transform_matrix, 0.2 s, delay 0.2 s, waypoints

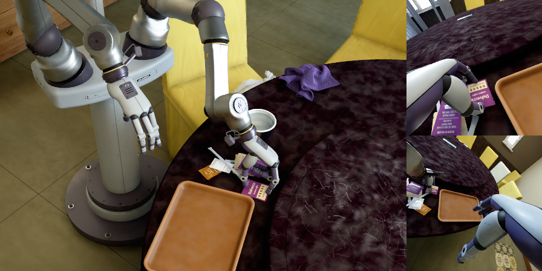R 578 -166 233, 0 0 -100, 100 9 0, 106, tips 16 -12 136, 28 115 137, 5 116 138, -18 116 134. L 758 108 15, 17 -25 -95, -75 -66 4, 25, tips 16 -17 137, 26 -85 138, 5 -32 90, -11 -28 79. Camera 1438 -583 1128, -58 42 -69, 56 83 3
right matrix: -0.090 0.996 0.000 0.578 0.996 0.090 0.000 -0.166 0.000 0.000 -1.000 0.233; gripper: 0.106; thumb: 0.016 -0.012 0.136; index: 0.028 0.115 0.137; middle: 0.005 0.116 0.138; ring: -0.018 0.116 0.134
left matrix: 0.642 -0.748 0.170 0.758 -0.705 -0.662 -0.255 0.108 0.303 0.044 -0.952 0.015; gripper: 0.025; thumb: 0.016 -0.017 0.137; index: 0.026 -0.085 0.138; middle: 0.005 -0.032 0.090; ring: -0.011 -0.028 0.079

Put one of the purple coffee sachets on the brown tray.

left matrix: 0.644 -0.747 0.165 0.756 -0.704 -0.663 -0.256 0.110 0.301 0.049 -0.952 0.016; gripper: 0.010; thumb: 0.017 -0.025 0.135; index: 0.025 -0.075 0.137; middle: 0.005 -0.031 0.081; ring: -0.011 -0.027 0.071
